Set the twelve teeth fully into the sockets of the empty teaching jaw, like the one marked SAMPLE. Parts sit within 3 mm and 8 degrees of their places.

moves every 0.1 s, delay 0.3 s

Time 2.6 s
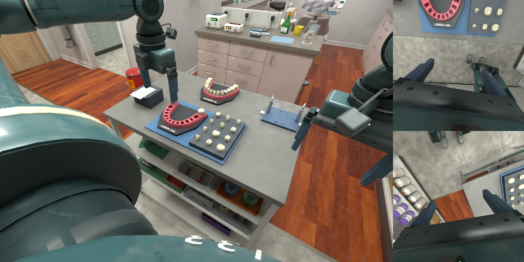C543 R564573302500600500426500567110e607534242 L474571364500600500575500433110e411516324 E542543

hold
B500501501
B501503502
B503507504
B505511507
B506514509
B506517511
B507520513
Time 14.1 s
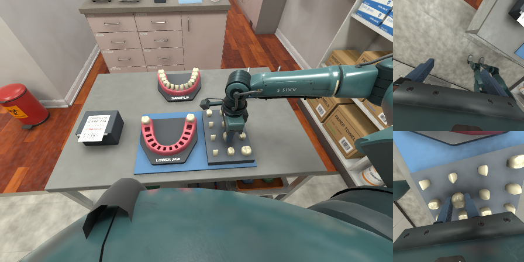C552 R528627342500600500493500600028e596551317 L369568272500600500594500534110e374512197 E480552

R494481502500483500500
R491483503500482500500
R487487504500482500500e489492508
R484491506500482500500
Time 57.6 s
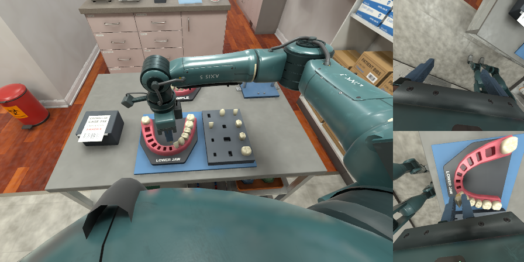C552 R479613330500600500480500598015e553552330 L369568272500600500594500534110e374512197 E480552

R500501500
R500506500
R499513500
R499519500
R500521500
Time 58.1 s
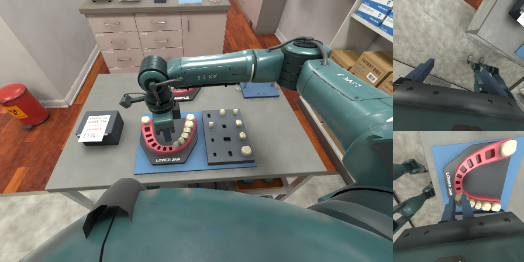C552 R479613331500600500480500598015e553553330 L369568272500600500594500534110e374512197 E480552

R500518500
R500514500
R500512500
R500511500
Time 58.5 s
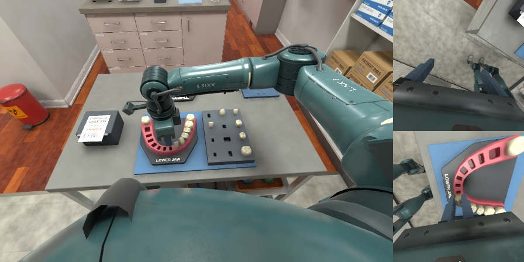C552 R479621330500600500480500598015e552557330 L369568272500600500594500534110e374512197 E480552

R500510500
R500509500
hold
hold
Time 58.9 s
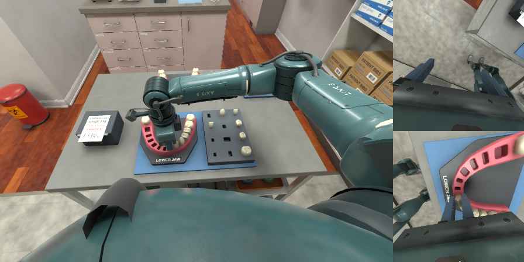C552 R479626331500600500480500598015e552559329 L369568272500600500594500534110e374512197 E480552

R500501500500500500510
hold
hold
hold
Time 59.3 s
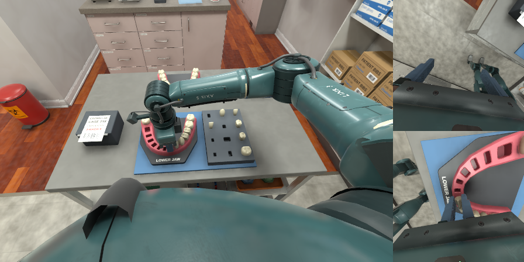C552 R479628331500600500479500598017e552560329 L369568272500600500594500534110e374512197 E480552

hold
hold
hold
hold
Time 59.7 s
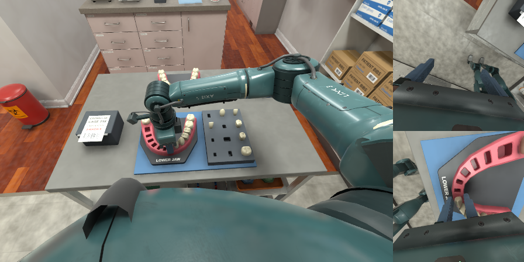C552 R479628330500600500479500598025e552560329 L369568272500600500594500534110e374512197 E480552

hold
hold
R500493500
R500485500
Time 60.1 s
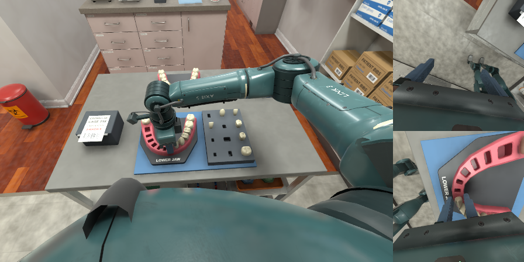C552 R479628330500600500479500598025e552560329 L369568272500600500594500534110e374512197 E480552

R503475502500501500500
R508469506500501500503
R521475516500502500500
R534487525500504500500
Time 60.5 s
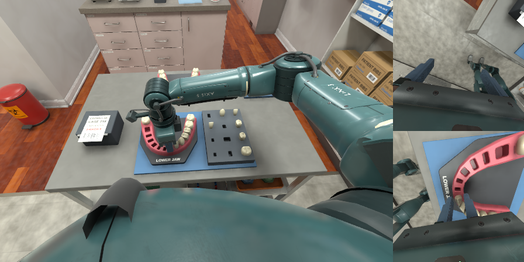C552 R479624330500600500480500598025e553557329 L369568272500600500594500534110e374512197 E480552

R540496529499504500500
R541500530499504500504e535493495
R542502530500504500500e533492494
R540503529500504500500e531496492
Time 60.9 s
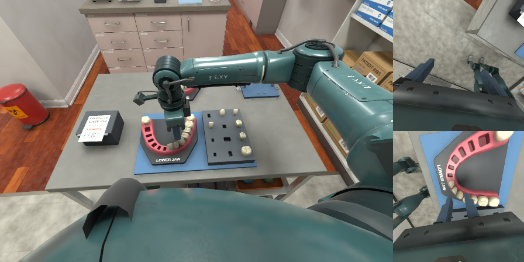C552 R490615338500600500484500599028e565552329 L369568272500600500594500534110e374512197 E480552

R535508526500504500500
R529513521500504500500
R518515513
R508513506500501500500
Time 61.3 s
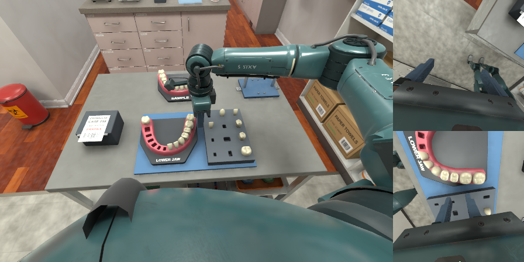C552 R507616351500600500490500599032e578551326 L369568272500600500594500534110e374512197 E480552

R502508501
hold
hold
hold
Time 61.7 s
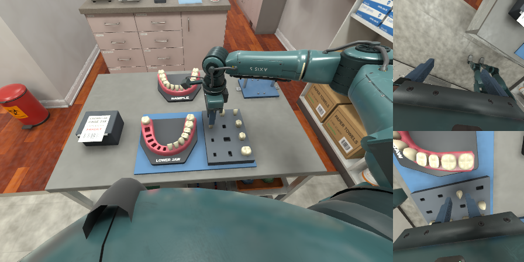C552 R514622356500600499493501600032e581553325 L369568272500600500594500534110e374512197 E480552

R500506501
R500512501
R501516501500501500500
R500516500
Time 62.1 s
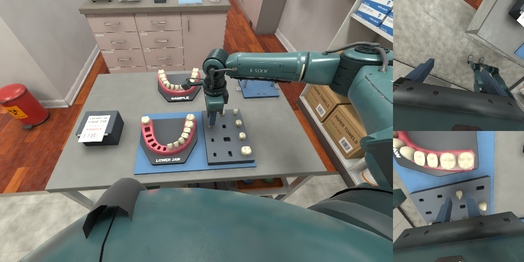C552 R514624356500600500493500600032e581553325 L369568272500600500594500534110e374512197 E480552

R500514500
R500511500
R500506500
hold
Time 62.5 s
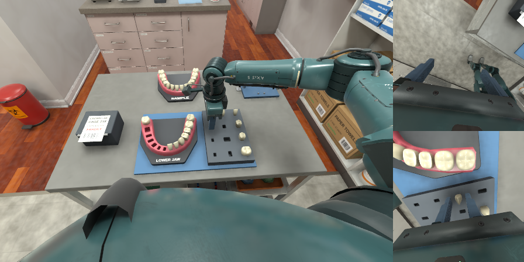C552 R515630356500600500494500600032e580556325 L369568272500600500594500534110e374512197 E480552

hold
R500500500500500500467
hold
hold
hold
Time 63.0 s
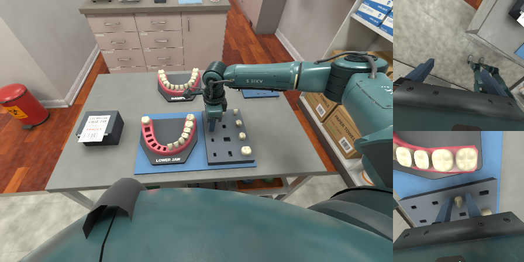C552 R514631356500600500494500600032e579557325 L369568272500600500594500534110e374512197 E480552

hold
hold
hold
hold
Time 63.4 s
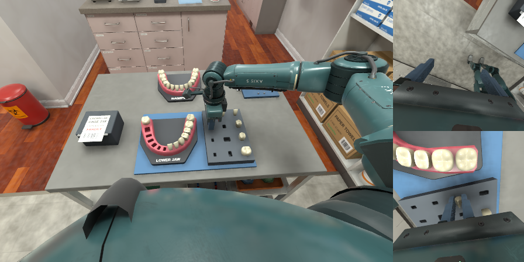C552 R515631356500600500494500600015e579557325 L369568272500600500594500534110e374512197 E480552

R500492500
R500482500
R499469499
R495461496500501499500
R483463489500503499500
R469472480500504500500
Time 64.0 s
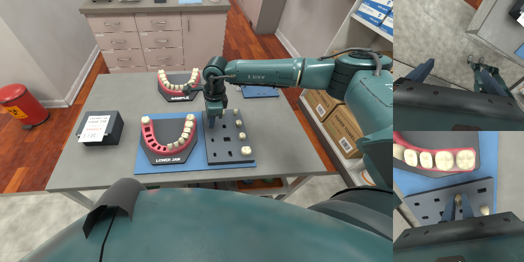C552 R514624356500600500494500600015e581554325 L369568272500600500594500534110e374512197 E480552

R460486474500504500500
R455497471500504500500e464499510
R453503470500504500500
R454503471500504500500
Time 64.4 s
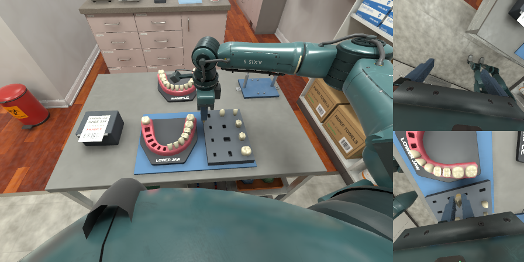C552 R500612347500600500500500600015e574550328 L369568272500600500594500534110e374512197 E480552

R458503472500504500500
R462502475500503500500
R472501482500502500500
R482501489
